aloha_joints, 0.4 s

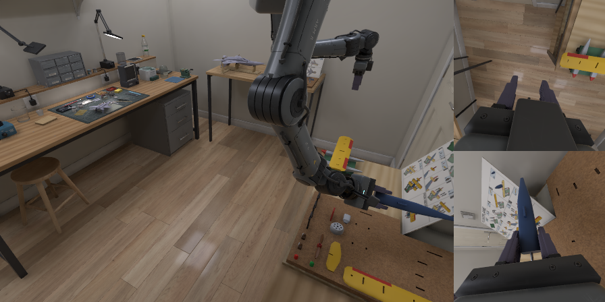R joints -25 31 -35 78 33 15 -85, 327 -307 985, 92 9 -38, -28 -54 -79, 37. L joints 2 8 -4 102 19 -97 -47, 463 307 1142, 11 10 -99, -52 -84 -14, 47. Torso joints 785. Base. Camera -165 -885 1534, 1 84 -55, 100 0 1
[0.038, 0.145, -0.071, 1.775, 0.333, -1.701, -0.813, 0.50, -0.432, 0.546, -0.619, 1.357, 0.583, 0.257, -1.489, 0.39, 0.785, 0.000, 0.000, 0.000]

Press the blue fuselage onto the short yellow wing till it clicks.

[-0.024, 0.158, -0.254, 1.856, 0.170, -1.578, -0.952, 0.50, -0.489, 0.573, -0.584, 1.340, 0.489, 0.656, -1.133, 0.28, 0.785, 0.000, 0.000, 0.000]
